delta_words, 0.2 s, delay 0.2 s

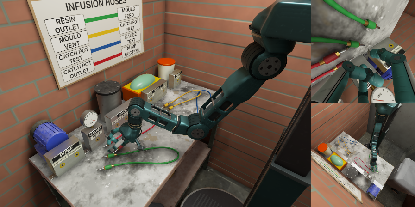R -197 642 570, -72 67 -17, -64 -74 -20, 37, tips 0 30 106, 22 13 152, -22 13 152. Base. Camera 705, 0 57 82, 100 0 0

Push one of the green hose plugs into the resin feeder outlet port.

R left 3 down 21 near 2 cw 1 tipright 3 close 1t500500500i500500500m500500500 B500500500
